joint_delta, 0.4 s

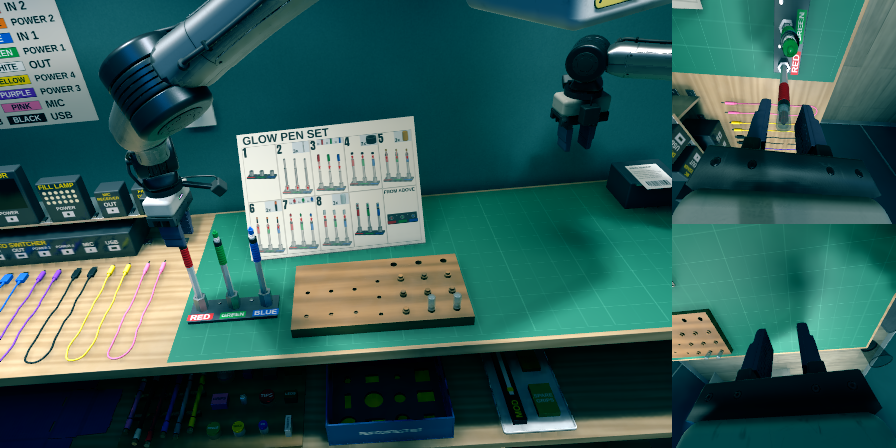R joints -25 32 -19 125 18 -89 55, 210 -260 249, 0 0 -100, -39 -92 0, 32. L joints 34 55 -66 62 73 -55 -119, 447 530 204, 0 0 -100, -82 57 0, 32. Torso joints 704. Base. Camera -465 608 770, 75 -34 -56, -47 -88 -9

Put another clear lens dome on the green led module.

R500500500499500501500500 L488496522499489493946500 B500500500
